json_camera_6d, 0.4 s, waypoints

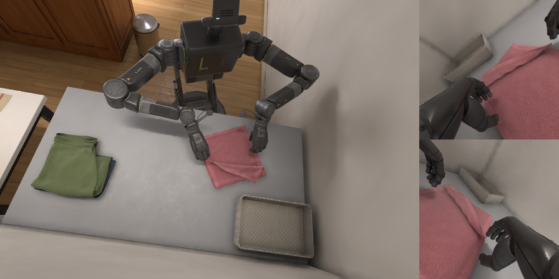R -29 61 1026, 6 49 87, 43 77 -47, 41, tips 15 19 124, 21 75 126, 4 75 125, -13 75 122, -27 77 110. L 218 25 1066, -12 37 92, -4 -93 37, 41, tips 15 -19 124, 21 -75 125, 4 -75 125, -12 -75 122, -28 -77 109. Base. Camera 1039, 12 -37 -92
{"right": {"position": [-0.029, 0.061, 1.026], "rotation": [0.899, -0.406, 0.168, 0.435, 0.769, -0.469], "gripper": 0.041, "thumb": [0.015, 0.019, 0.124], "index": [0.021, 0.075, 0.126], "middle": [0.004, 0.075, 0.125], "ring": [-0.013, 0.075, 0.122], "little": [-0.027, 0.077, 0.110]}, "left": {"position": [0.218, 0.025, 1.066], "rotation": [-0.992, -0.011, -0.126, -0.036, -0.929, 0.369], "gripper": 0.041, "thumb": [0.015, -0.019, 0.124], "index": [0.021, -0.075, 0.125], "middle": [0.004, -0.075, 0.125], "ring": [-0.012, -0.075, 0.122], "little": [-0.028, -0.077, 0.109]}, "base": [0.000, 0.000, 0.000]}

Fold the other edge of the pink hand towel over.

{"right": {"position": [-0.042, -0.025, 1.076], "rotation": [0.763, -0.559, 0.323, 0.641, 0.719, -0.269], "gripper": 0.041, "thumb": [0.015, 0.018, 0.125], "index": [0.021, 0.075, 0.125], "middle": [0.004, 0.075, 0.126], "ring": [-0.013, 0.075, 0.121], "little": [-0.027, 0.077, 0.110]}, "left": {"position": [0.198, -0.082, 1.130], "rotation": [-0.976, -0.212, -0.046, 0.171, -0.881, 0.442], "gripper": 0.041, "thumb": [0.015, -0.019, 0.124], "index": [0.021, -0.075, 0.125], "middle": [0.004, -0.075, 0.125], "ring": [-0.012, -0.076, 0.122], "little": [-0.028, -0.077, 0.109]}, "base": [0.000, 0.000, 0.000]}
